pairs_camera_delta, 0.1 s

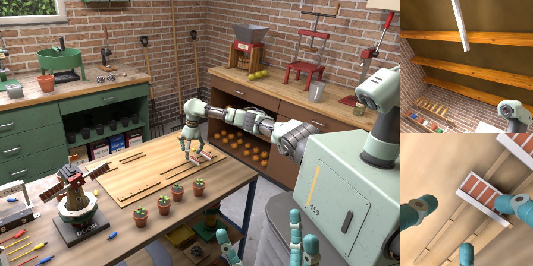R -49 93 1384, -9 87 48, 73 39 -56, 67, tips 0 -42 147, 36 21 147, -36 21 147. L 116 153 441, -16 -98 7, 32 -12 -94, 142, tips 0 82 147, 71 -41 147, -71 -41 147. Base. Camera 813, 5 -88 -48

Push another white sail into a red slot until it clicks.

R: position x=+7 y=-1 z=+13 rotation rx=-0.1 ry=-0.8 rz=-3.2 grip=+1 thumb thumb_x=+0 thumb_y=+0 thumb_z=+0 index index_x=+0 index_y=+0 index_z=+0 middle middle_x=-1 middle_y=+0 middle_z=+0 | L: position x=+1 y=+0 z=+0 rotation rx=+0.1 ry=+0.0 rz=+0.1 | base forward=+0 left=+0 turn_left=+0.0
